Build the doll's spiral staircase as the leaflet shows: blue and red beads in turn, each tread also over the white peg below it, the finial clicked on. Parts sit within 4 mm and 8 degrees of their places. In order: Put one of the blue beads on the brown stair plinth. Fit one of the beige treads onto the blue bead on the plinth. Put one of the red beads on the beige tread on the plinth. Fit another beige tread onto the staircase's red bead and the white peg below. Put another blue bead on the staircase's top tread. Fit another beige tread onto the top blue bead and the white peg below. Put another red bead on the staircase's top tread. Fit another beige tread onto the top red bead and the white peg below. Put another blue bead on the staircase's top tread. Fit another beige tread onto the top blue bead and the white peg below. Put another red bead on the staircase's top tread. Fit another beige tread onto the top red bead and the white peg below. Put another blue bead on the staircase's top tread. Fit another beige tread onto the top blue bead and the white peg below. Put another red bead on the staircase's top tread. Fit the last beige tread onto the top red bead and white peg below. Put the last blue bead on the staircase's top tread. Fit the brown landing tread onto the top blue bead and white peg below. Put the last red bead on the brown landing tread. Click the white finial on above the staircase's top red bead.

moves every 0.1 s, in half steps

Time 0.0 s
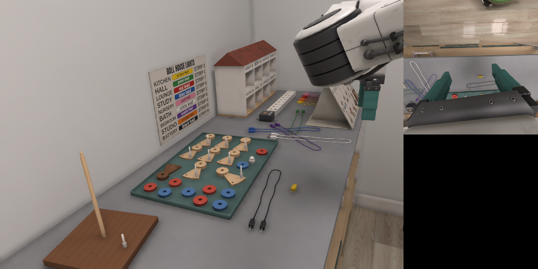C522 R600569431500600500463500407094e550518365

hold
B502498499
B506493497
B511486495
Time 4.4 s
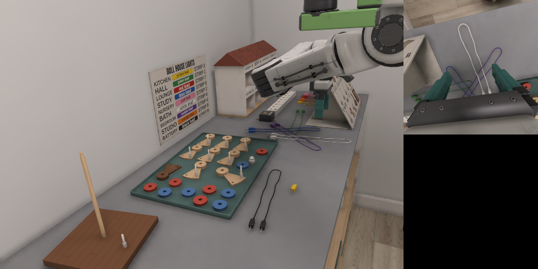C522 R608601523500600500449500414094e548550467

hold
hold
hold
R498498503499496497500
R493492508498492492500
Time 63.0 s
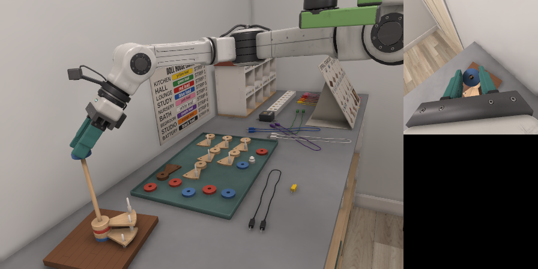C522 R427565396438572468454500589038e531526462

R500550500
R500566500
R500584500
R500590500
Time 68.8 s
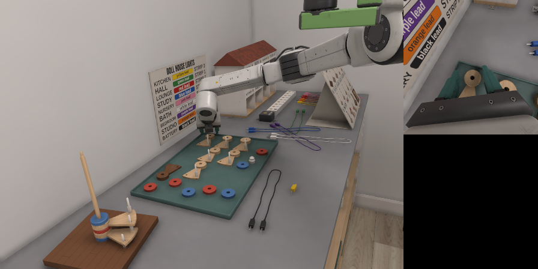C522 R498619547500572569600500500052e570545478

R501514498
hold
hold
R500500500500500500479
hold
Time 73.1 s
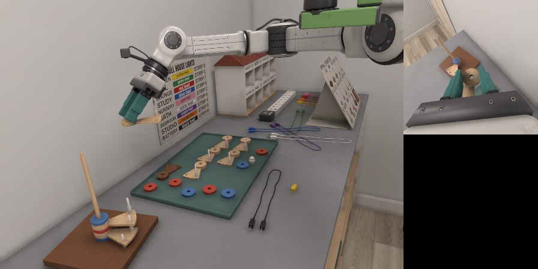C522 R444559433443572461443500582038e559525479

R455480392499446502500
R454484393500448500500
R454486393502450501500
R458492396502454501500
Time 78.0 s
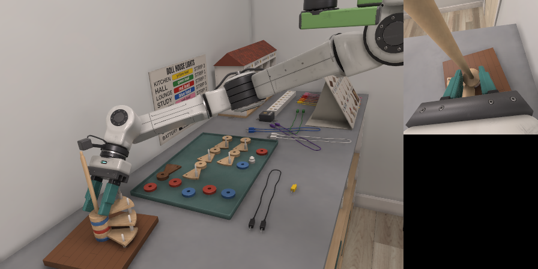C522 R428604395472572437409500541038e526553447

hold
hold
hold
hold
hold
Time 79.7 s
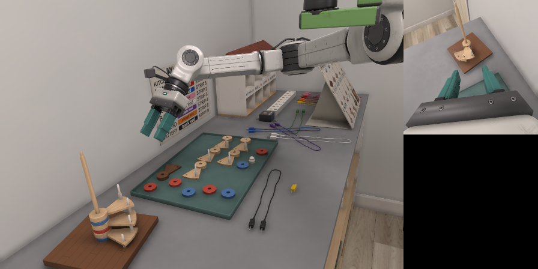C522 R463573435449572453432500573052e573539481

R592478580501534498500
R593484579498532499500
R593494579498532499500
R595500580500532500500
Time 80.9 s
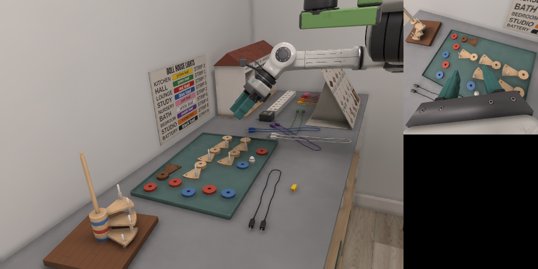C522 R523582485430571495493500600052e644543466

R581572563501520498500
R573578557501518498500
R558580546500514500500
R545576534500510500500
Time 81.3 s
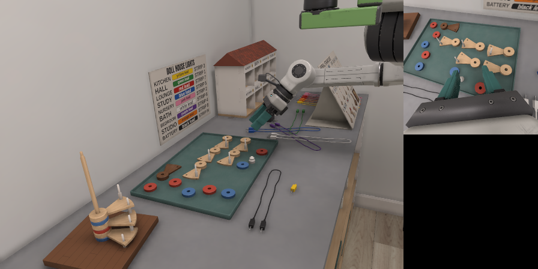C522 R539598497430572504506500600052e652552455

R527562521
R513544510
R503522502
R502506501
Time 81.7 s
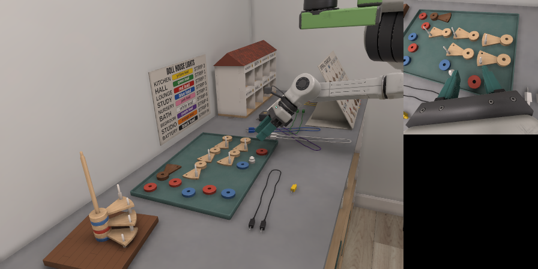C522 R542608500430572506508500600052e652558451

hold
hold
hold
R502518501
R503538502
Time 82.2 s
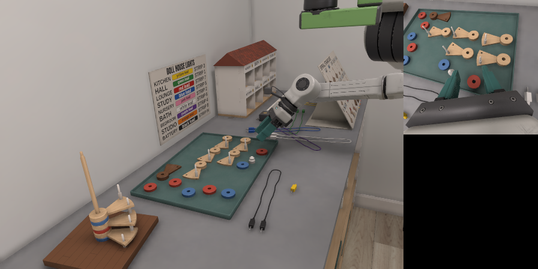C522 R543610500431572506508500600052e652559451

R503552502
R503558499
R502550501
R500534500
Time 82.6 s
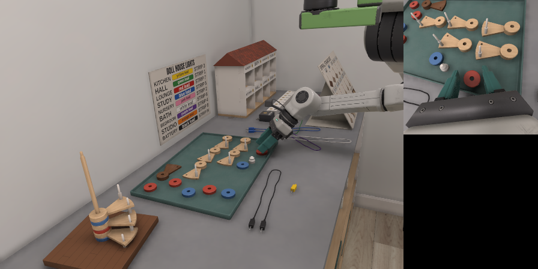C522 R543621500430572506508500600052e649565448

R500516500
hold
hold
R500500500500502500479
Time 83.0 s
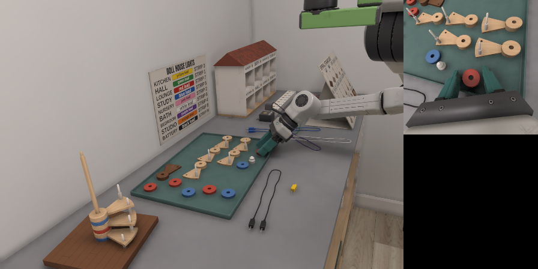C522 R543624500430572506508500600052e649566448

hold
hold
hold
hold
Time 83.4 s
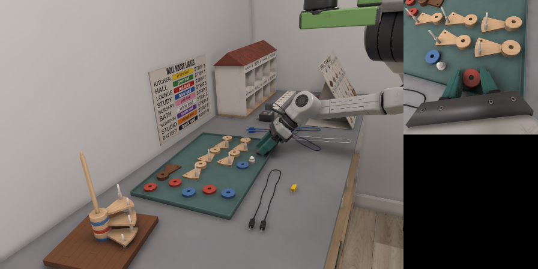C522 R543624500431572506509500600040e649566448

hold
hold
hold
R500474500
R499446497
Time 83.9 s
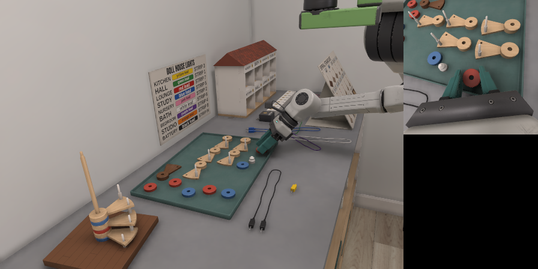C522 R543622500430572506509500600040e649565448

R487420487
R470406473500498500500
R449406456
R433416441e482450545
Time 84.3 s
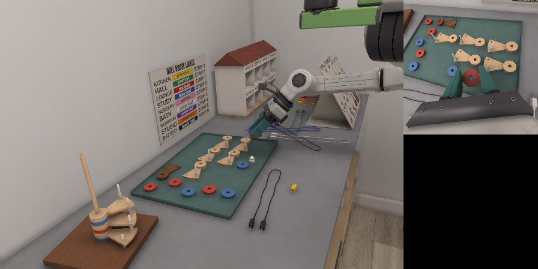C522 R537603495431572506509500600040e651553455

R423428431e469460549
R417436428500498500500e457464553
R416442426e441470556
R415446424
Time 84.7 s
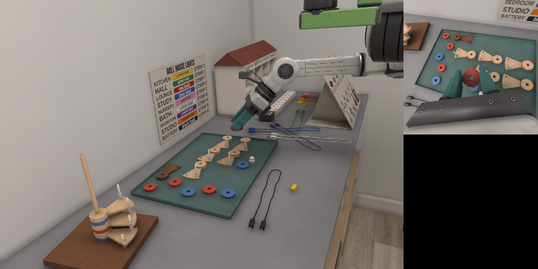C522 R517588477431572506508500600040e642545466

R413448423499498502500
R412450422
R412454422
R412456422500500500500
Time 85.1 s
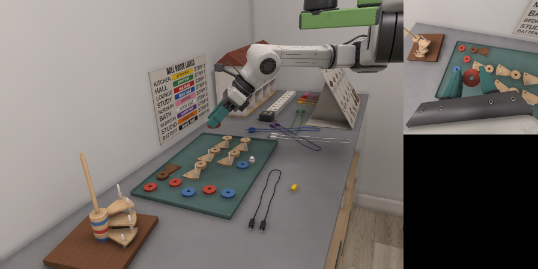C522 R498577461430572505507500600040e622542477

R412458422
R410458421500498500500
R410460421
R410462421
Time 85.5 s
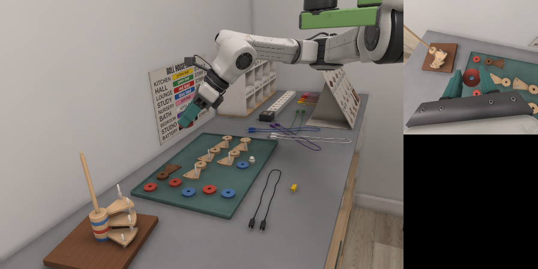C522 R479569444431572504506500600040e594539483

R408466420
R409468418
R409468418500498500500
R408470420e374466465
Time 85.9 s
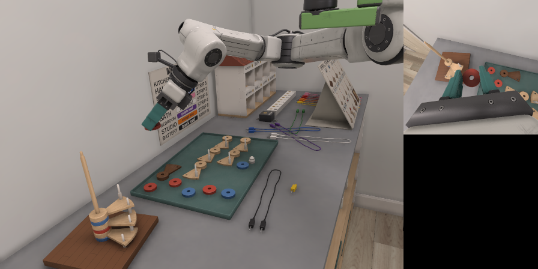C522 R461563428431572503505500600040e564534480

R406474419e377468452
R407478417
R409484418
R413490423501498503500
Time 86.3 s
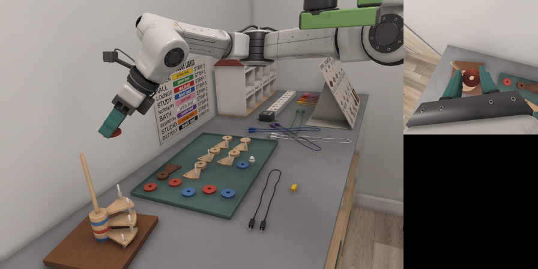C522 R439558408431572503505500600040e538528468

R425498434
R440504448
R459508464
R476508478500500500500
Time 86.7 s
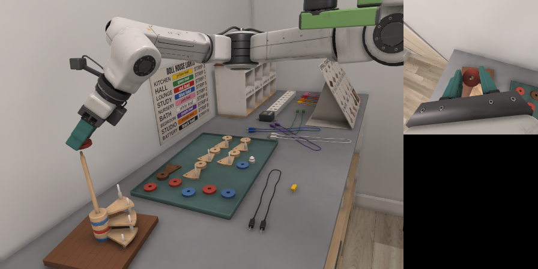C522 R427559398430572503504500600040e525527456

R489506491
hold
hold
hold
hold
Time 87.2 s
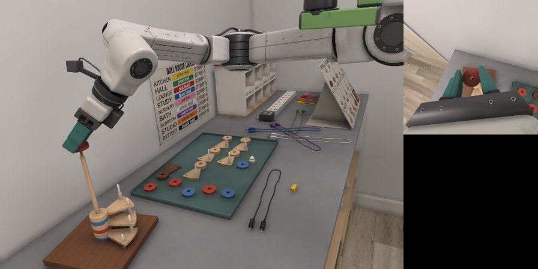C522 R426560397430572503504500600040e524527455

R501512503
R501526503
R501534503
R502540501
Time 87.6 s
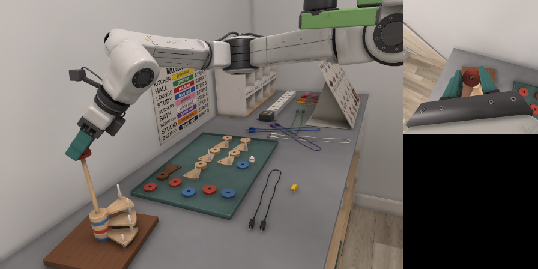C522 R426565398430572503504500600040e525530455

R501560498
R500580500
R500592500
R499596502
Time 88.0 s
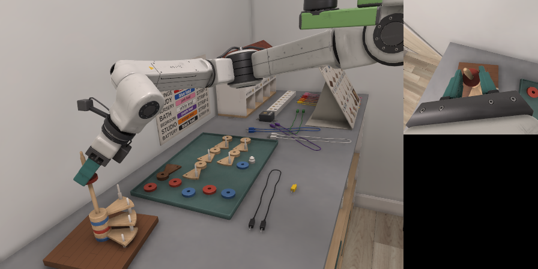C522 R426583397431572503504500600038e526539454

R500598500500500500492
R500592500
R499570502
R500548500500500500514
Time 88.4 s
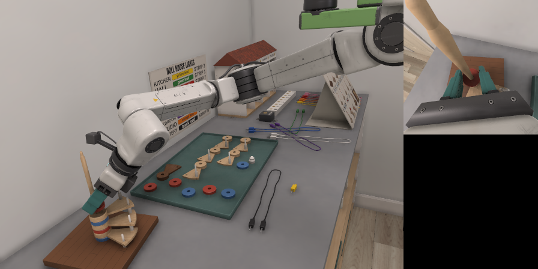C522 R426600398431572503504500600038e528549452

R500524500
hold
hold
hold
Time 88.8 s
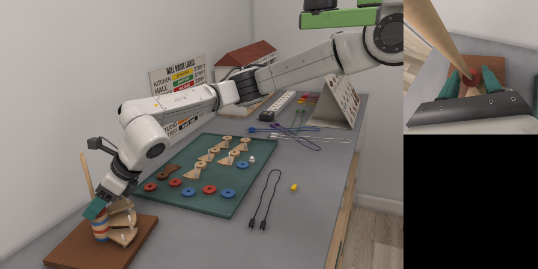C522 R426602398431572503504500600052e529551451

hold
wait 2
R518482501
R538466506499504497500
R562456525500514488500e519470535
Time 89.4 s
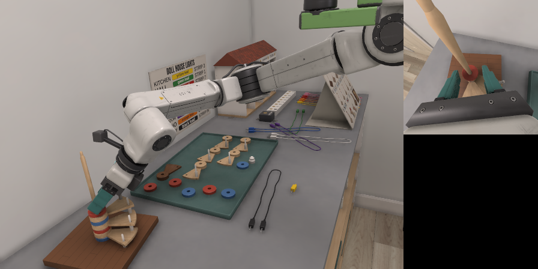C522 R430599398431572503505500600052e530550454

R579456547498526480500
R587464568495538476500
R586478582494544475500
R583488591493548477500
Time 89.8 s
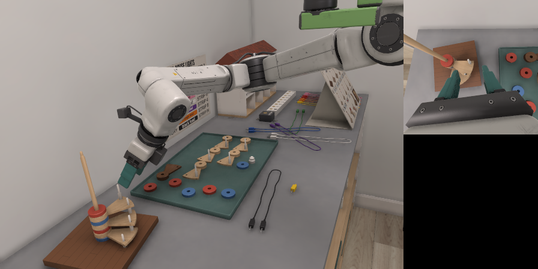C522 R448591411445582516529501596052e537544462

R580494597492550479500
R577498597492552481500
R577502597491552483500
R578506600489552487500
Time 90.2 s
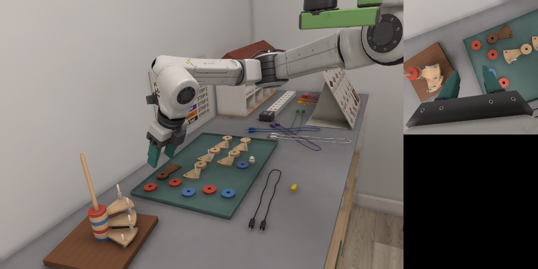C522 R464591432465590527562500578052e548545469

R577506602490552489500
R577508602490552489500
R577510602491554492500e569494529
R576510603491554495500e569482529
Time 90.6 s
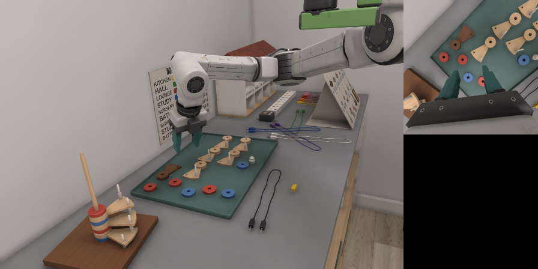C522 R481593454482594530587501549052e563546476

R575510601493552496500
R575512601495550497500
R573514600497550498500
R573514600498552499500e565488513
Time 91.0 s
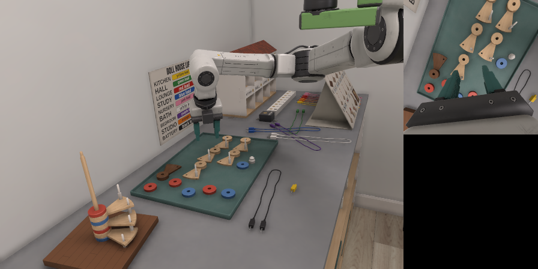C522 R499596478497595530600500508052e579546480

R575516601501552498500e560480513
R575516601503550499500e556490508
R573518600505550499500
R573516600509550496500
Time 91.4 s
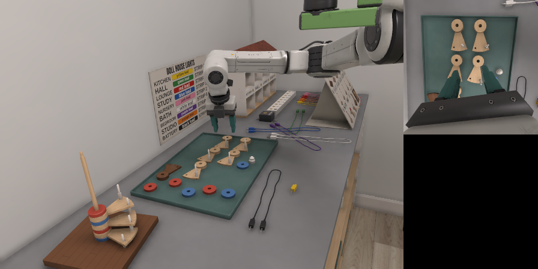C522 R513599497508595531597500474052e591544482

R573518600513550494500
R572522599517548491500
R568524597521546489500
R559524581523538486500e485482505
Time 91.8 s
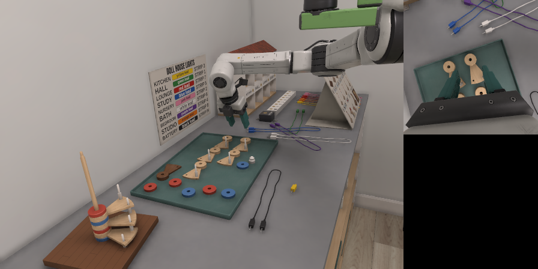C522 R530605521528589536579500438052e594543482

R545524564522530483500e471478506
R528520542519518483500e467484504
R514516520514508488500e471494501
R505508508509504493500e486494501
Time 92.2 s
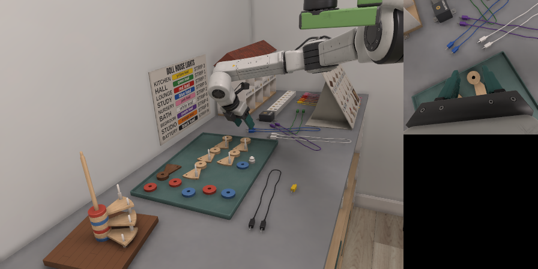C522 R535609528541581542571500429052e589540483

hold
hold
hold
hold
R503516499500498500500
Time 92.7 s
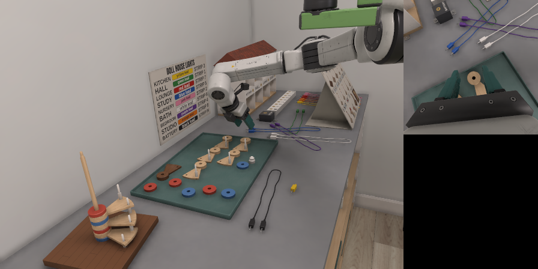C522 R535609529542580542570500429052e588539483

R503534499
R503548499
R501552498
R500544500
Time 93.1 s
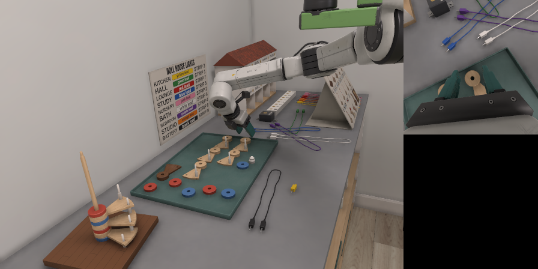C522 R536618529542580543571500429052e587544481

R498530499
R500514500
hold
hold
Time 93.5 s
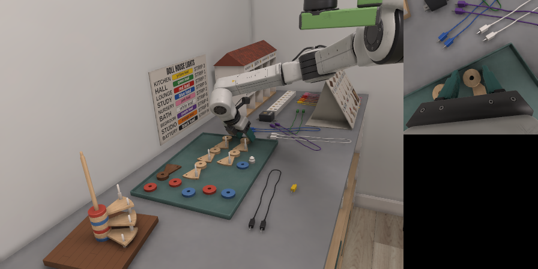C522 R536622529542580543571500429052e586546481

R501500498500500500479
hold
R500500500
hold
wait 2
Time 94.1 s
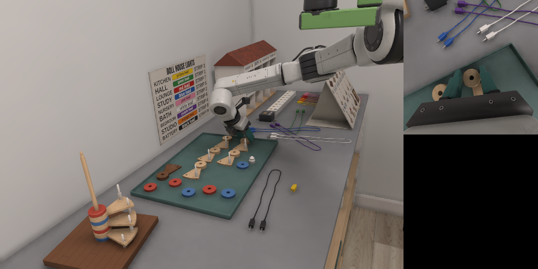C522 R536623529542580543571500429038e586546481

hold
hold
R500498500500500500492
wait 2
R500476500
R499448497500498500500
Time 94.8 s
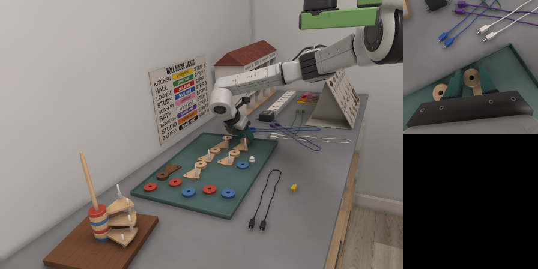C522 R536622529542580543571500429038e586545481

R488420486500488500500
R474408470498476499500
R459412455498462499500
R448428443500452500500
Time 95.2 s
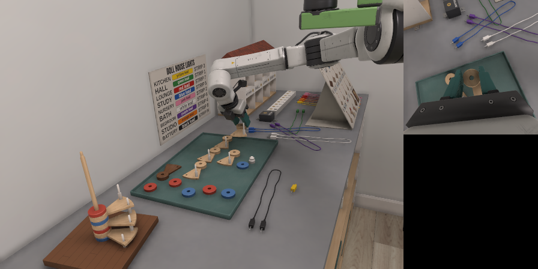C522 R532605524536580548579500439038e590535484

R440440436500446500500
R439448434500446500500
R439454434500446500500
R440458432500446500500
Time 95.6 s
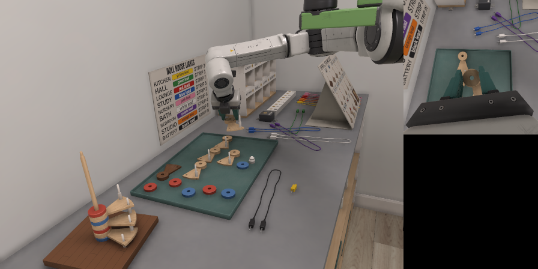C522 R519592510515580558597500475038e591527485

R439460431500446500500
R439462431500446500500
R439464431500446500500
R437464430500446500500
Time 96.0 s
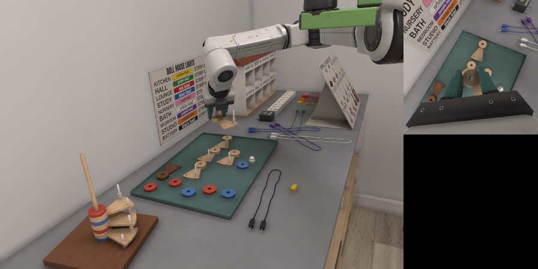C522 R506584496491580560599500515038e589521486

R438466428498446499500
R438468428497446501500
R438468428499446502500
R439470426500446500500
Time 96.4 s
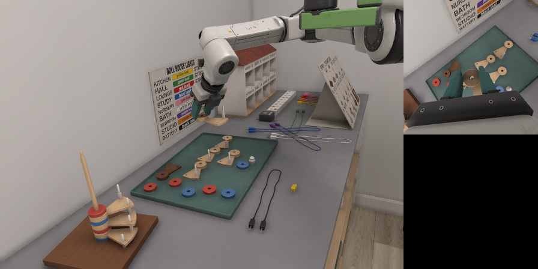C522 R491576478466580549582500557038e585516485

R439470426500446500500
R438470424499446502500
R440472425499446502500
R440474425500446500500
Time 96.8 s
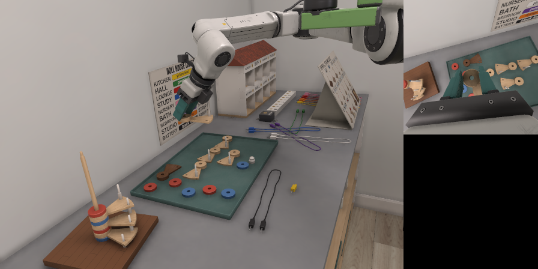C522 R478570462449580532553500585038e579513485

R440474425500446500500
R438474424499446502500
R439476422499446502500
R441476423500446500500
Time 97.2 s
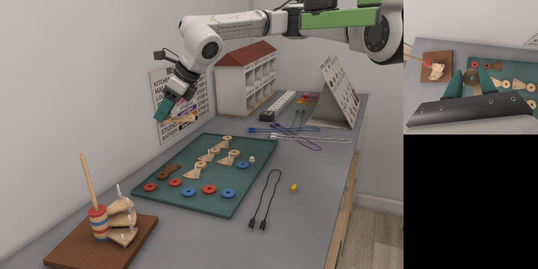C522 R465564445440580509515500599038e570513483

R441478423500446500500
R441478423497446501500
R440480420497446501500
R440480418500446500500
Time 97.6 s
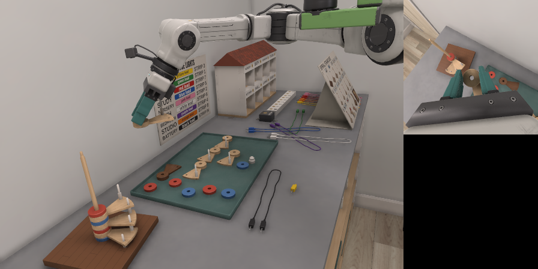C522 R452560428442580484475501597038e557516479

R440484418502446501500
R440486417499446502500
R438488416499448502500
R439494415502450501500
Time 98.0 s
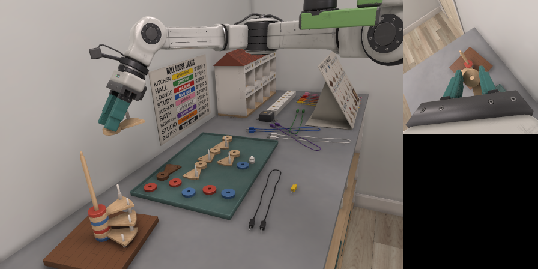C522 R440557413451580465443501582038e539521469

R443500424502460501500
R454506437499472502500
R467508457499484502500
R480506474
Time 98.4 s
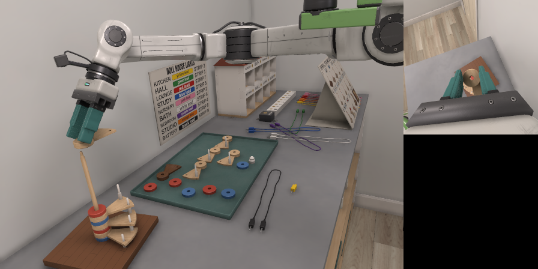C522 R428558397462580453423500563038e525523457

R491504488
R498502496500500500500
hold
R502498501
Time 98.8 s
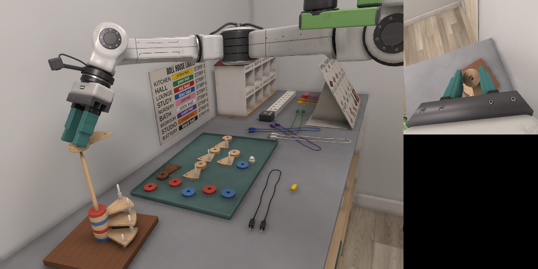C522 R427559395462580453422500563038e524524455

hold
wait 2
R500510500
R502522501
R502528501
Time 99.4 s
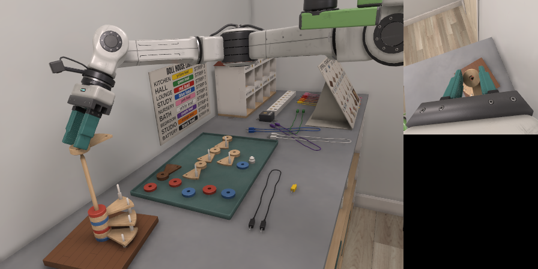C522 R427560395462580453422500563038e524525456

R500530500
R500542500
R501558498
R500572500
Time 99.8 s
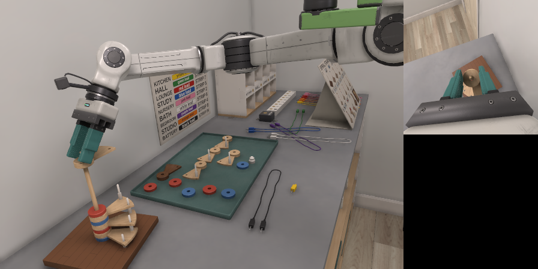C522 R427570395462580453422500563038e525530455

R500580500
R502578501
R502570501
R502552501
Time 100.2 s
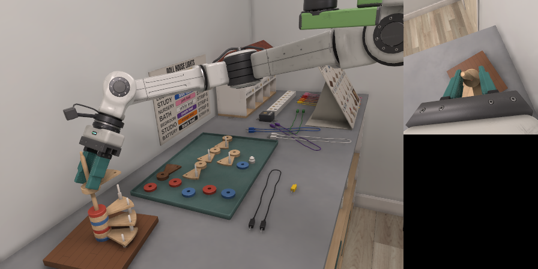C522 R427587395462580453422500563038e526540454

R502534501502498501500
R502514501
R502504501
hold
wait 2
